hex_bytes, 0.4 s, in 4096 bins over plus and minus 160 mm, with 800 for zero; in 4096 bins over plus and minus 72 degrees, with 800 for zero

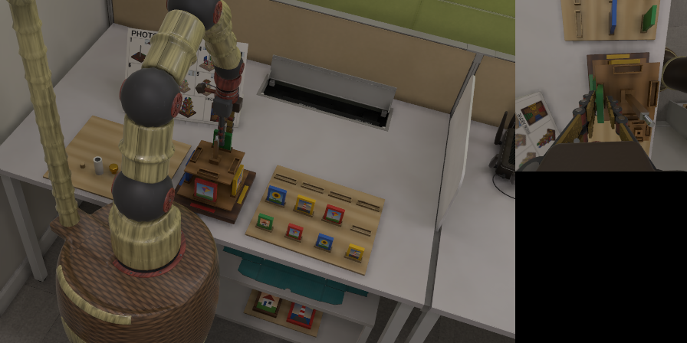R 13 1266 1322, 0 100 1, -30 1 -95, 22. Base. Camera 1454, 7 73 68, 100 -9 0

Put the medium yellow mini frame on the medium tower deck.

8EC8274FC7FC802800C5B800800800
